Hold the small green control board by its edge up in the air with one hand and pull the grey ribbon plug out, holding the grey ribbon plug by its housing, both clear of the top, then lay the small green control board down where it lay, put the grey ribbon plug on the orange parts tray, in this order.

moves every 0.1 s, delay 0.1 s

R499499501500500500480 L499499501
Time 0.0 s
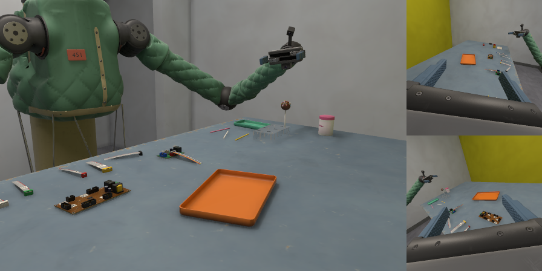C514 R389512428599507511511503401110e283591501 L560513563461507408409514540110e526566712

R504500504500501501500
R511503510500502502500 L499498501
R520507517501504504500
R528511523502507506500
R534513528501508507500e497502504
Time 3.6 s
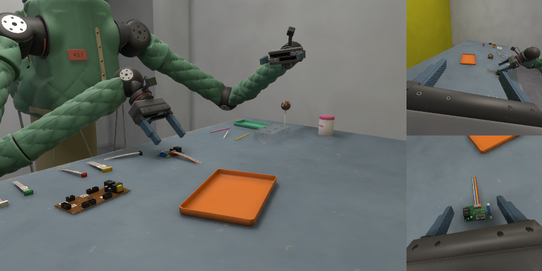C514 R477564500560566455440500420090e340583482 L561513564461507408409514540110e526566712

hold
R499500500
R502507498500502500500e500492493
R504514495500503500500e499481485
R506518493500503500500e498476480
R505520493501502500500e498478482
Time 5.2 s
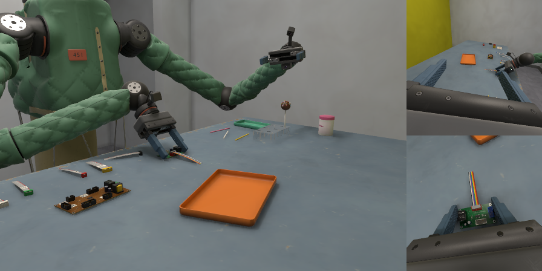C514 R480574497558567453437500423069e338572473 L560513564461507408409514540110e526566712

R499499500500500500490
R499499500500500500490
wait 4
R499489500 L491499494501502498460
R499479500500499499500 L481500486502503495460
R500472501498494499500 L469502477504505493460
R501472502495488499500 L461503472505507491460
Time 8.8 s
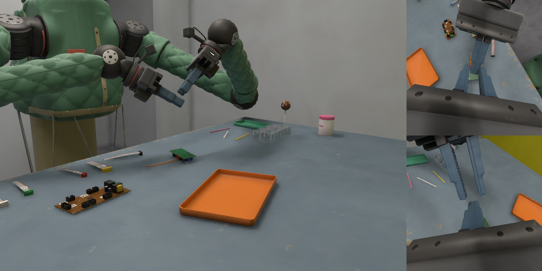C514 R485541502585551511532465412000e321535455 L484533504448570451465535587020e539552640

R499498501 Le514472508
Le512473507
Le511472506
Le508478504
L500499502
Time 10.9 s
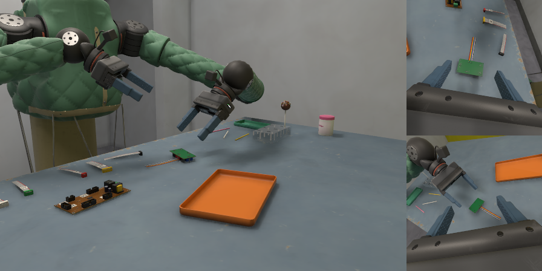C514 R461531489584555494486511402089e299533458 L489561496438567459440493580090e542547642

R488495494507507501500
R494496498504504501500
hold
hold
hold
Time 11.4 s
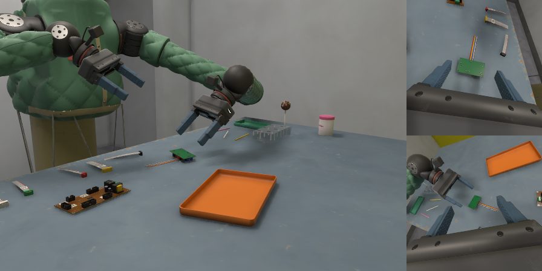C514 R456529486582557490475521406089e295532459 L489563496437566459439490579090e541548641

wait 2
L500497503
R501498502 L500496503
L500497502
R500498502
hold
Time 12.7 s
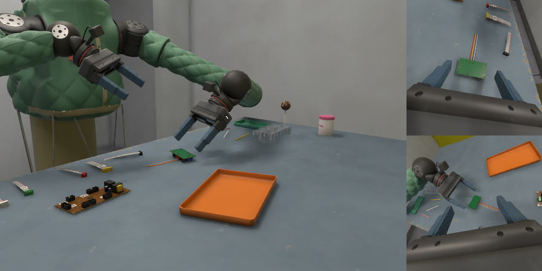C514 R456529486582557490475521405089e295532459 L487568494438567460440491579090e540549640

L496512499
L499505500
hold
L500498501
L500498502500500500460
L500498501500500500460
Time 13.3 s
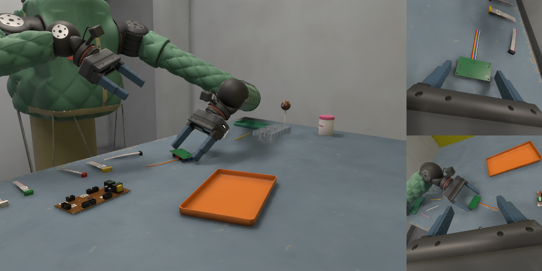C514 R456529486582557490475521405089e295532459 L486572493438568461440491579090e539552639

L500498501499500500460
L500499501499500500460
L500499502500500500490
L500499501500500500490
L500499501500500500490
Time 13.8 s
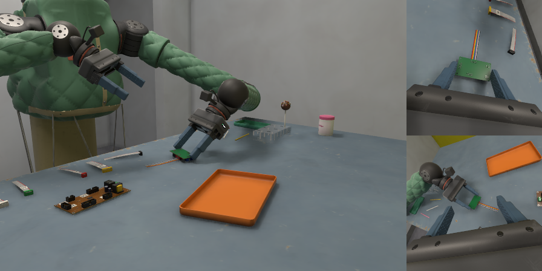C514 R456529486582557490475521405089e295532459 L486572493438568461440491579069e539552639

hold
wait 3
R500499502502502499500 L500494501
R501499502506504499500 L500487502
R501499502510507499500 L500475502497499498500e505490499
R501499502513509499500e506506500 L500464503493498496500e507486503
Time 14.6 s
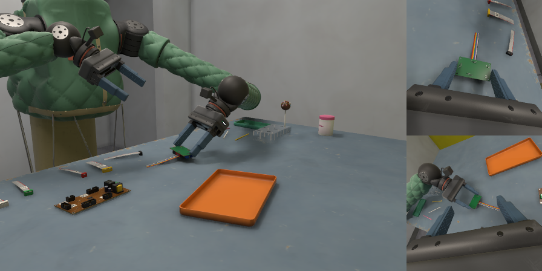C514 R456529486582557491471526408089e295533459 L486569493438568460440491579069e539551639

R501499502515510498500 L499454505488497493500e508485507
R501498502515511498500 L499449506485497490500e509483510
R501499502515511498500 L499450507485497489500
R502499502516511498500 L500451506484497488500
R502500501516511498500 L500461506484498487500
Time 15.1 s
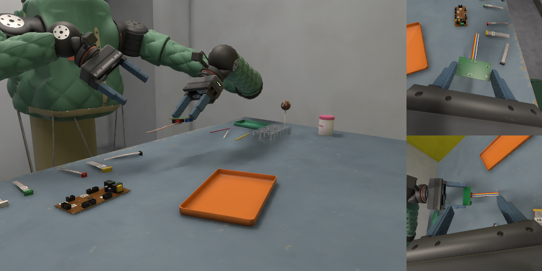C514 R457530487582557490457550425089e297537460 L485546495451566442436518575069e544542644

R502500501516511498500 L500472505485501486500
R501499501516511498500 L500485504486509483500
R501499502516512498500 L500493502485518478500
R502500502516512498500 L499498501483526471500e502494499
R502499502515511498500 L500499501480531466500
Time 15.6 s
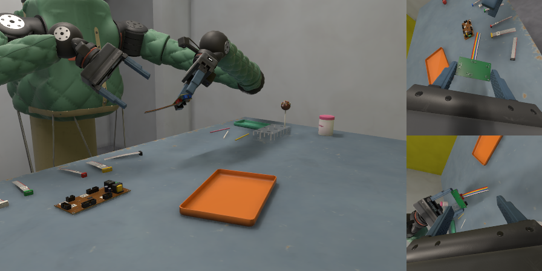C514 R458530487582557490446570453089e299543461 L485536497461562432461556573069e546537648

R501499501515511498500 L500498502479534463500
R501498502516511498500e508511503 L500499502478534462500
R502499502516511498500 L500498502478534463500
R502500502516511498500 L500499502478535462500
R502500501515511498500 L500499501479534463500e502493498
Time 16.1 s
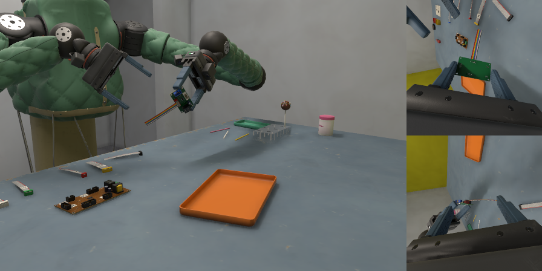C514 R459530487582557491442581487089e302548463 L485536497461562432548577543069e548533649

R502499502516511498500 L500499501478535462500
R502499502516511498500 L500498501478535462500
R502500502516511498500 L499498502478535461500
R503500502516511498500e510513505 L499498501478534462500e501494498
R504500502516511498500 L500499501478534462500
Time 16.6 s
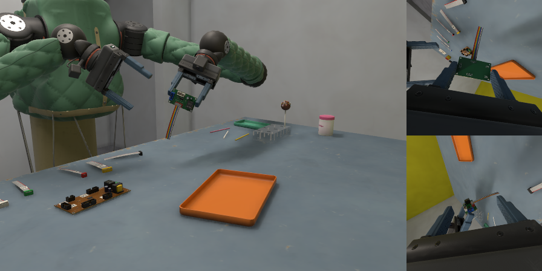C514 R460531487582557491446581522089e305555465 L485536497461562432592528473069e549530650

R508502503515512498500 L500498501478535462500
R514506505515511498500 L500498502478534463500
R522509507516511498500 L500498501480532465500
R527511508516511498500 L500499501483527470500e501496498
R529512508515511498500 L499499501487520478500
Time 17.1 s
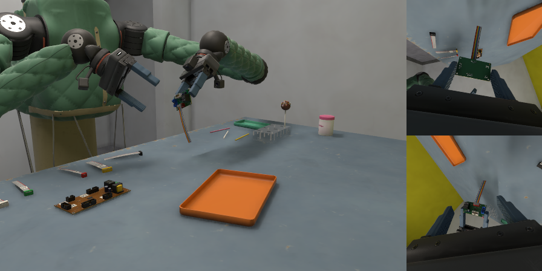C514 R467534489582557491456572554089e314564469 L485536497461562432556457429069e550527650

R527511508514510498500e534523512 L500498502491514485500
R520507506511508499500 L499498502495507492500
R513504504507505499500
R506501502503503499500
R501500501 L500498500
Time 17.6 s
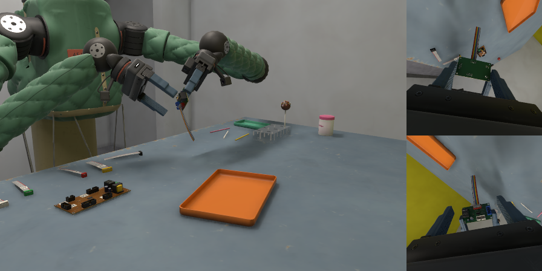C514 R478539491582557491467560573089e329574474 L485536497461562432533440427069e550525650

hold
hold
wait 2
R499498500 L498499500
R498498499
hold
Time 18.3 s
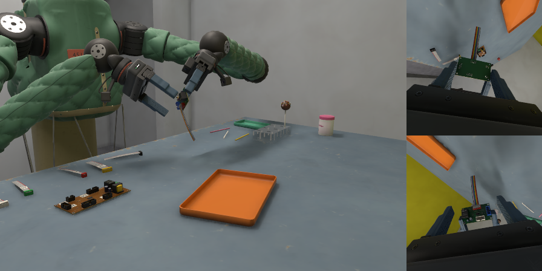C514 R478539491582557490467560573089e329575475 L485536497461562432533440427069e550525650

hold
hold
R507500502
R514502504500501501500
R517503505
R514503504500501501500
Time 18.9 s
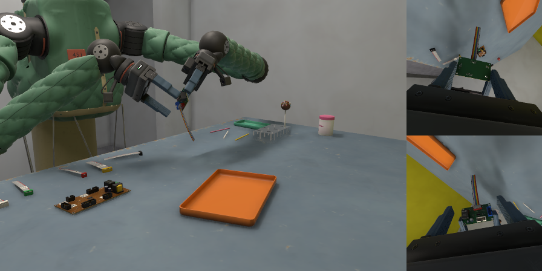C514 R481540492582557490467560573089e332575475 L485536497462562432533440427069e550526650

R510502503500501500500
R507500503
R503498502
hold
hold
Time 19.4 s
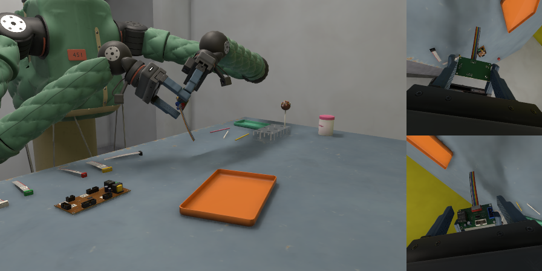C514 R486541493581557489468560574089e338577477 L485536497461562432533440427069e550525650

R499499501500500500460
R499499501500500500460
R499499501500500500460
R499498501500500500460
R499498501500500500490
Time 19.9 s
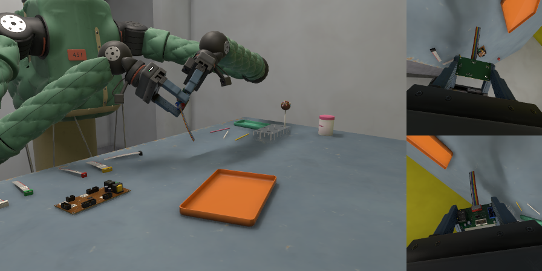C514 R486541493581558489468560574069e338577477 L485537497461562432533440427069e550526650

R500498501500500500490
R500499501500500500490e501498499
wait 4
R499498501
hold
hold
L498499500500500500521
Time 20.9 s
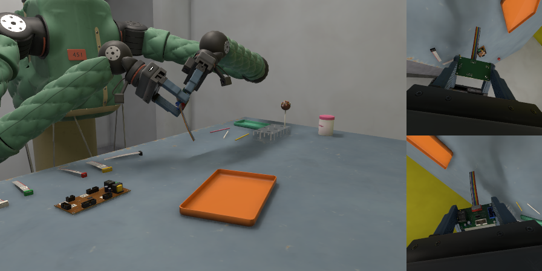C514 R486541493581558489468560574069e338576476 L485536497461562432533440427069e550525650

hold
hold
R499499500
L502496504
L505491509
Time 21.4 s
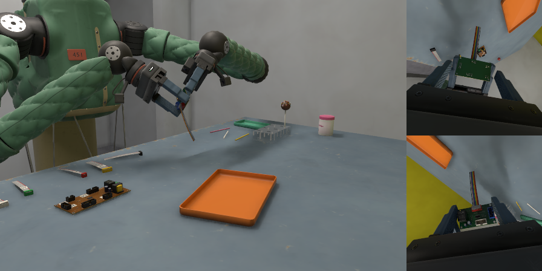C514 R486541493581558489468559574069e338576476 L485537497461562432533441427090e550525650

L511484517500499501500
L516477525501498503500
R499498501497498500500 L519474530503495506460
R499498501491494501500 L518475529506491510460e504487526
R499498500483488503500 L513482520509487514460
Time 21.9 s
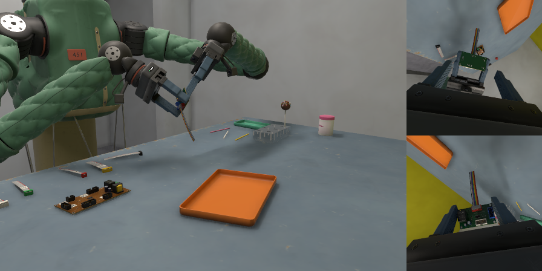C514 R486541493581557489467560573069e337576476 L492528506461562431539443427090e552522660

R499499500475482504500 L506490510511483519460
R499499500468477505500 L500497502514478525470
R499499500462473505500e487463477 L498499500518472531500
R499498500459470506500 L498498500521468535500
R498498500458469506500 L498498501522466537500e500498496
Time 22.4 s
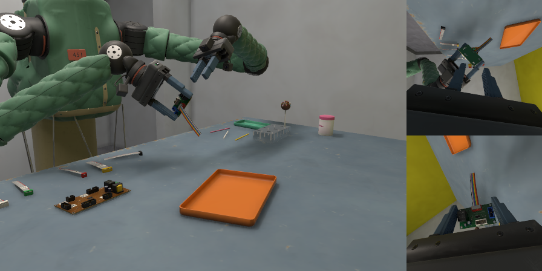C514 R486541493581558488448579532069e333563467 L495524511461562431572474436035e552519666

R498498501458469506500 L499499501521466537500
R498498501458470506500 L499499500521467537500
R499498501457469507500 L499499500521467537500e500500496
R500498500458470507500 L499498500521467536500
R499498500458470506500e498463488 L499498501521466537500
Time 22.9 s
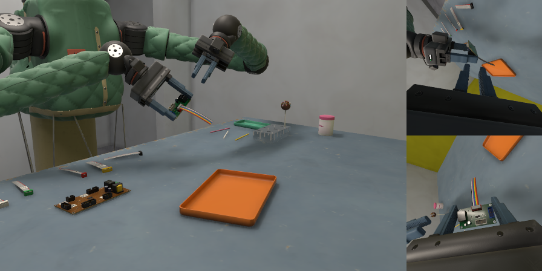C514 R486541493581558489450557435069e328543458 L495524511461562432585553500020e553517666

R498499501458470506500 L499499501521467537500
R498498501460471506500 L499498501521467537500
R499498501465474505500 L499498501522466537500e500498495
R499498503473479503500 L499499501520469534500
R499498507483483501500 L499499500516475528500
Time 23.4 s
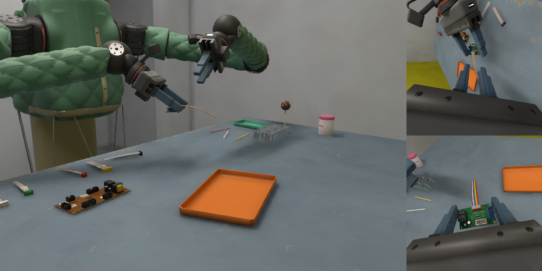C514 R486541493581557489493490401069e326526453 L495524511461562432517578561020e553516667

R498499512489483500500e498488498 L496501499514482521500
R498499515492483499500e497488498 L491504496514490515500
R498499516494483498500e498491499 L484510492515495512500
R498499516496485497500e497494499 L479514488515498510500
R499499512497489497500 L477516486514499508500
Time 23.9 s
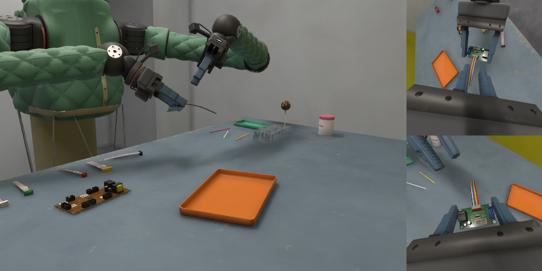C514 R486541499583555502523468408069e323519451 L492527509457566438472556578020e553515661

R499498509499493498500 L477516487513500507500
R499498506500496499500 L480512490511500505500
R499498503500498500500 L487507494507501503500
L493503497503502501500
hold
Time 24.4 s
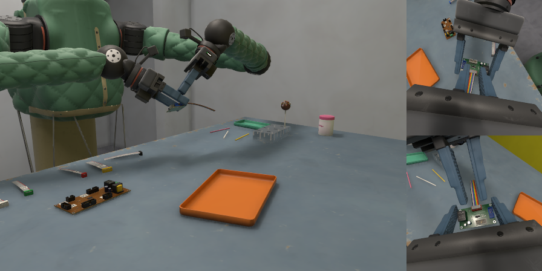C514 R485542503584553511533466412069e322517451 L483534503450572451466536587020e551517647

hold
hold
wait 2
R500499502
hold
R500499502
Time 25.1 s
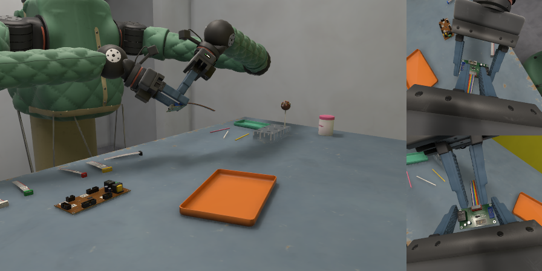C514 R485542503584553511533466412069e322517451 L482534503449572453467534588020e551517646

hold
hold
L501502500499500502500
L501506500499501503500
L501508500499501503500
L499506499499501502500
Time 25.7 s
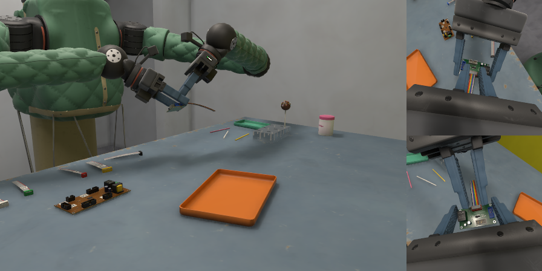C514 R485542503584553511533466412069e322518451 L482536503446570453467534588020e551519646

L499504499
L499502499e499502496
L500501500
hold
hold
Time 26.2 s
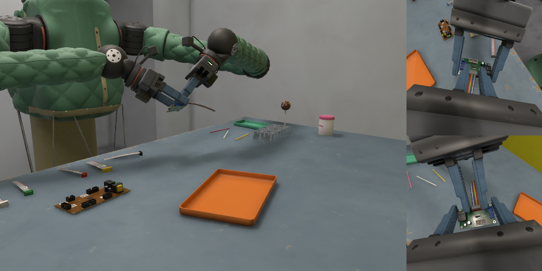C514 R485542503584553511533466412069e322517451 L482539502445569453467534588020e550520646

L499498501500500500480
hold
hold
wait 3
L499496502
L499494503
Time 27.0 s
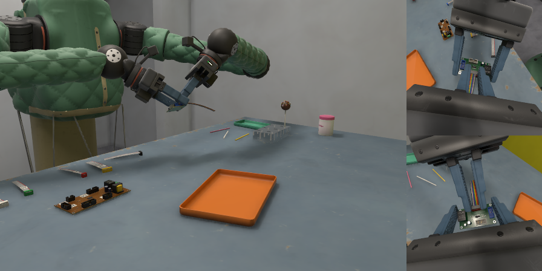C514 R485542503584553511533466412069e322517451 L482539502445569453467534588016e550520646

L498492503
L498491503
L497489504
L497487505
L497485505
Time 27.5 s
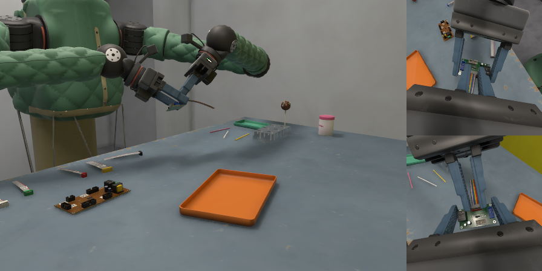C514 R485541503584553511533466412069e322517451 L482536503445569453467534588016e551519646

L497488504
L498492503
hold
hold
hold
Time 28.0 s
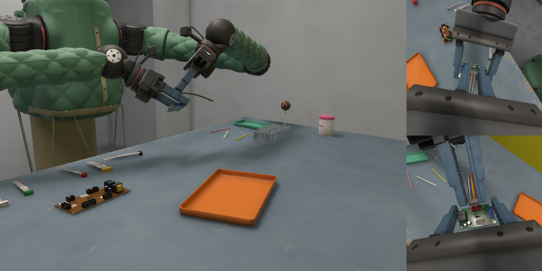C514 R486542503584553511533466412069e322517451 L481532504445569453467534588016e551518647

R499501501501503500500 L506497494501498501500
R499504500502507500500 L514496486501495502500
R499507499504511500500 L523494475502492503500
R498510498505514501500 L529494467502490504500e496498478
R498511498505516501500 L527499459503489504500e494499471
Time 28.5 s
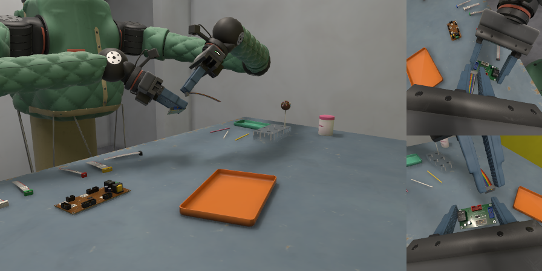C514 R485544502585553503523470408069e323522452 L488531496447568450459531586016e551518644

R497512498506517500500 L523505454503488504500e491502464
R497512498506518500500 L518511452503488505500e489505462
R497512497506518500500 L515514450503487505500
R497512498506518501500 L512516450503487504500
R497512498506518501500e514519505 L510517450503487504500
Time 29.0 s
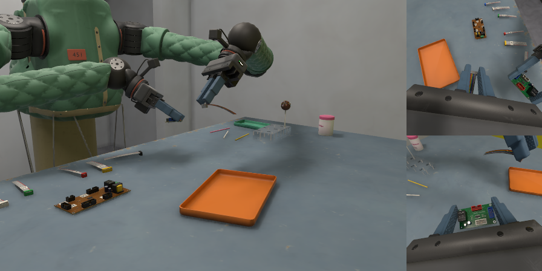C514 R484550500583555486497479402069e326534455 L499535474451567445442522578016e547517628

R496513498506518501500 L509519450502487504500
R497512498506517501500 L508520451502488504500
R496513498506517501500 L507520451503488504500e477506456
R497512499506518500500 L507520451503488505500e474506453
R496514499506518501500 L507519451502488504500e472506454
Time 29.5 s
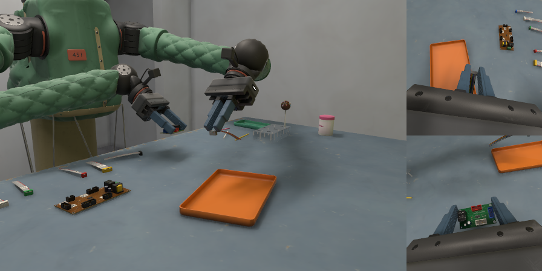C514 R482558498573559466464491407069e332543458 L504546445458567438424511564016e538520607

R496515499505517501500 L507521452503488504500
R496517499505516501500 L507519454503488504500
R497520499505516501500 L506518457502489504500
R498521500503510500500 L504513468501491502500
R499521502501504500500 L503508479501493501500
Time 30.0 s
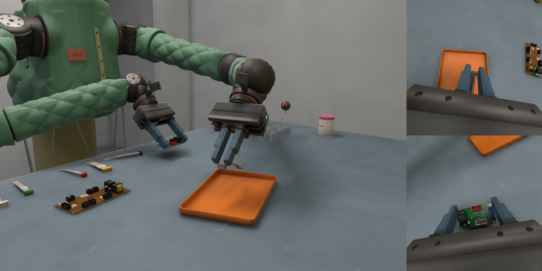C514 R481568497560564452438499421069e340554462 L508557421465567434412501548016e524521586

R500514502500501500500 L502502491
R500508502e500502501 L500499498
R500503501
R500500501500500500521
hold
